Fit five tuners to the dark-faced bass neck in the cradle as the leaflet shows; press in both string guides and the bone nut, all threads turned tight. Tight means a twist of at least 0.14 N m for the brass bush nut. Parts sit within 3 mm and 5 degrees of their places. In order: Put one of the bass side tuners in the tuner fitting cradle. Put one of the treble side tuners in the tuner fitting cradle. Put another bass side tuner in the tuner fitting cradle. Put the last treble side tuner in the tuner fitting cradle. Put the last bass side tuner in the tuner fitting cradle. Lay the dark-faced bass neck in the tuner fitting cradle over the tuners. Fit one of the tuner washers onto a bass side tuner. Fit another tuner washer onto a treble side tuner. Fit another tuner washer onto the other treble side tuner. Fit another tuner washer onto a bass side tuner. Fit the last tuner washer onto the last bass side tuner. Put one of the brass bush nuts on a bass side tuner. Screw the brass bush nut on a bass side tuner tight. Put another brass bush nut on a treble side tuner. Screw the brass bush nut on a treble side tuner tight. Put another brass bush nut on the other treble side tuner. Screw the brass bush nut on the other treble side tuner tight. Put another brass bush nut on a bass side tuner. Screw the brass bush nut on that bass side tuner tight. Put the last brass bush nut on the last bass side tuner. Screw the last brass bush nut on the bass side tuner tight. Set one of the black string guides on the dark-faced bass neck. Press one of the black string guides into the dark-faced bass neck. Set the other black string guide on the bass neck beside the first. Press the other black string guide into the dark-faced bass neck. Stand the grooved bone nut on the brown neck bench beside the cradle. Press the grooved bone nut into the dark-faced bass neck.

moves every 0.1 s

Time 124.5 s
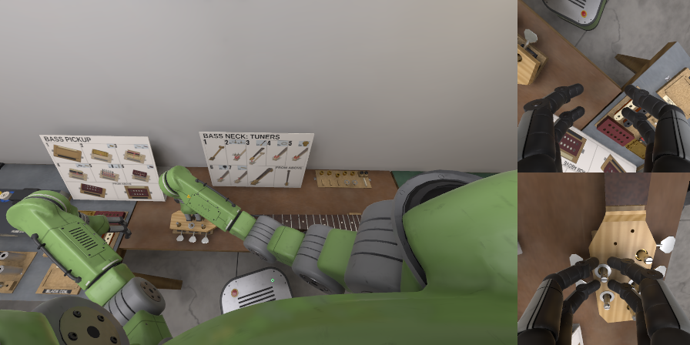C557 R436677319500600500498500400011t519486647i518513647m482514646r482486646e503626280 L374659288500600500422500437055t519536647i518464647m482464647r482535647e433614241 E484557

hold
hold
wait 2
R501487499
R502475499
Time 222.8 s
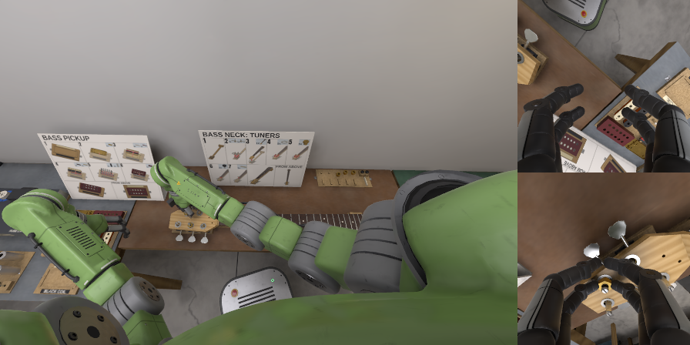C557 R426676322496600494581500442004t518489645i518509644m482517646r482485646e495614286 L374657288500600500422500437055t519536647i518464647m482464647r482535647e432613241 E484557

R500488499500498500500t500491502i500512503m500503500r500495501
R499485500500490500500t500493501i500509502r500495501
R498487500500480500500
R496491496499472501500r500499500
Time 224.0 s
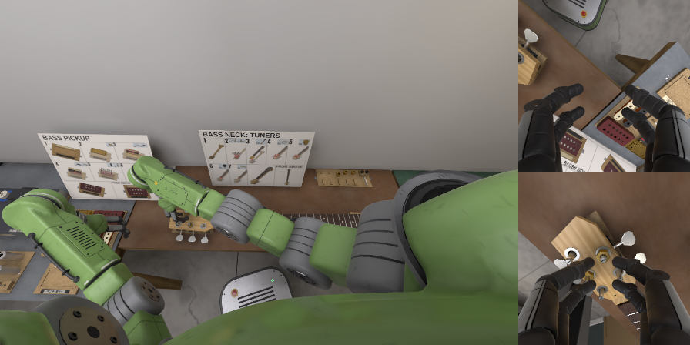C557 R427669317517598492543500590023t518480646i518520647m482520646r482481646e486599286 L374657288500600500422500437055t519536647i518464647m482464647r482535647e432613241 E484557

R503509506499445497500
R502512503500465498500
R501511500500487499500t500502500i500497500m500498500r500502500
R502508499t500505500i500495500m500495500r500505500
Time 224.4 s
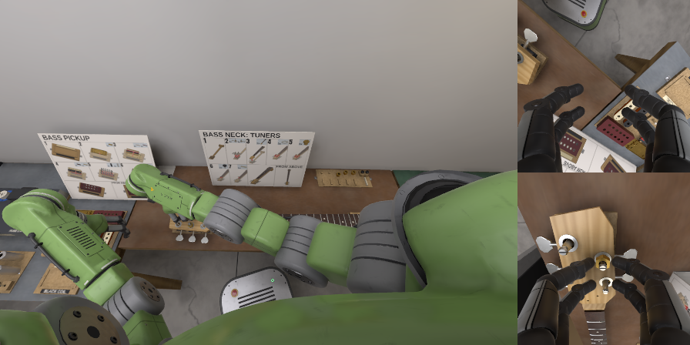C557 R428674318522598499502500600021t518481646i518518647m482519646r482481646e483597286 L374657288500600500422500437055t519536647i518464647m482464647r482535647e433613241 E484557

Ri500495500
Rt500505500i500496500m500495500r500505500
Rt500502499i500496498m500498499r500502499
Rt500506497i500490496m500494497r500507497
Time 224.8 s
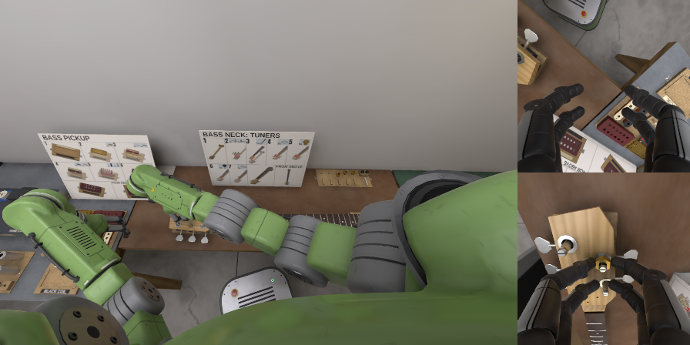C557 R427675318521598499502500600017t518483647i518517647m482514646r482487646e483597286 L374657288500600500422500437055t519536647i518464647m482464647r482535647e433613241 E484557

Rt500510496i500484494m500489495r500511495
Rt500511495i500484493m500487494r500512494
Rt500512495i500484493m500490496r500510496
R502499500i500484494
Rt500512496
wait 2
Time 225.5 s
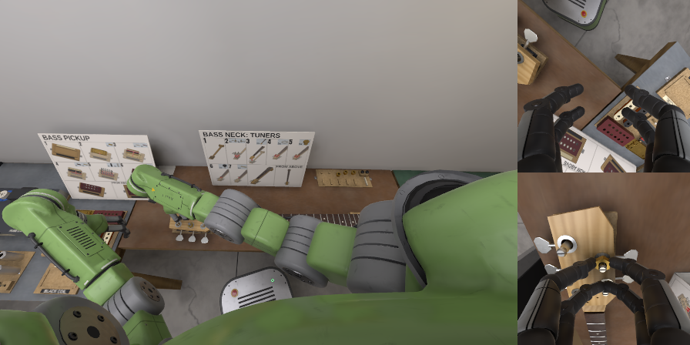C557 R428675318521598499503500600014t518484646i518514646m482506643r482494643e483597286 L374657288500600500422500437055t519536647i518464647m482464647r482535647e433613241 E484557

hold
R502499497500524500500
R501499494500549500500
R499499493500559500500
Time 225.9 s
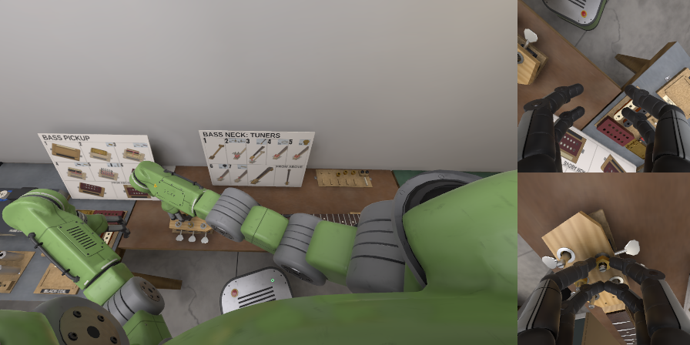C557 R427675317519598490546500589014t518484647i518514646m482506643r482494643e483599287 L374657288500600500422500437055t519536647i518464647m482464647r482535647e433613241 E484557

R498499493500560500500
R496499494501560500500
R495499496501560500500
R495499497500560501500
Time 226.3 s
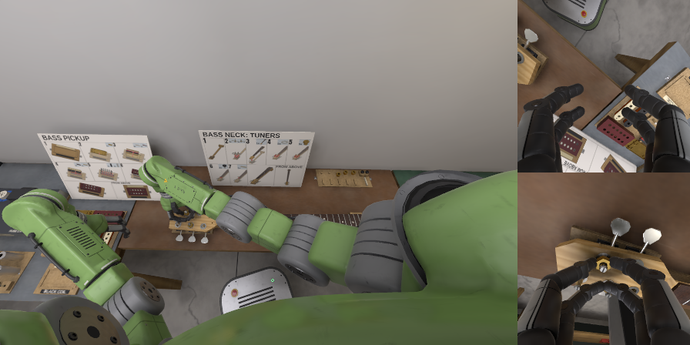C557 R425675315507598481595499532014t518485647i518515647m482506643r482494643e487605288 L374657288500600500422500437055t519536647i518464647m482464647r482535647e433613241 E484557

R494499499500561501500
R494499500500560500500
R494499502500560500500
R495499503500560501500
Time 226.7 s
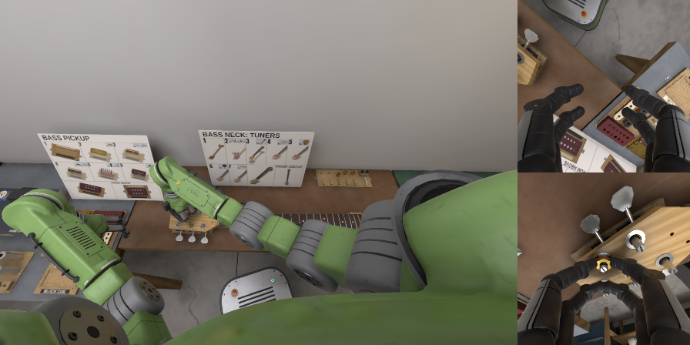C557 R421675315488598484579500438014t518485646i518515647m482506643r482494643e494615286 L374657288500600500422500437055t519536647i518464647m482464647r482535647e432613241 E484557

R496499505500560501500
R497499505500560500500
R498500506500560500500
R499500507500560500500
